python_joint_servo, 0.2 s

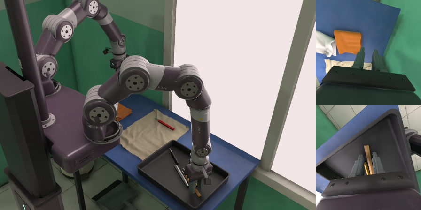R joints 45 45 42 86 3 8 -116, 304 -427 27, 0 1 -100, -93 36 1, 26. L joints 7 45 14 89 0 28 -96, 515 243 163, 8 1 -100, 100 1 8, 25. Torso joints 806. Base. Camera -444 -913 1041, 60 56 -58, 69 -72 1
right.servo_j([0.778, 0.784, 0.730, 1.502, 0.051, 0.132, -2.027])
right.gripper.move(0.026)
left.servo_j([0.121, 0.779, 0.239, 1.557, 0.000, 0.489, -1.680])
left.gripper.move(0.025)
torso.move(0.806)
base.move(0.000, 0.000, 0.000)

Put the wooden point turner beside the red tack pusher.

right.servo_j([0.774, 0.813, 0.733, 1.485, 0.012, 0.113, -1.985])
left.servo_j([0.121, 0.777, 0.240, 1.559, -0.001, 0.487, -1.680])
